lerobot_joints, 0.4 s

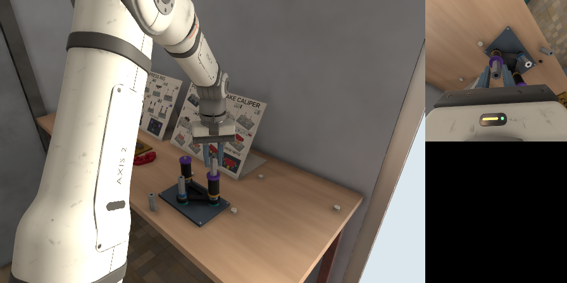R joints -21 26 102 0 52 -25, 546 192 162, 0 1 -100, -72 70 0, 26. Torso joints 519. Base. Camera 46 -217 571, 68 56 -47, 63 -78 -1
{"j1.pos": -21.4, "j2.pos": 25.7, "j3.pos": 102.5, "j4.pos": 0.4, "j5.pos": 51.8, "j6.pos": -24.8, "grip.pos": 24, "t1.pos": 519.5, "forward.pos": 0.0, "left.pos": 0.0, "turn_left.pos": 0.0}

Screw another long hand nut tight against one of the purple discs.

{"j1.pos": -21.6, "j2.pos": 25.7, "j3.pos": 102.4, "j4.pos": -0.1, "j5.pos": 51.8, "j6.pos": -79.8, "grip.pos": 24, "t1.pos": 519.5, "forward.pos": 0.1, "left.pos": 0.0, "turn_left.pos": 0.0}
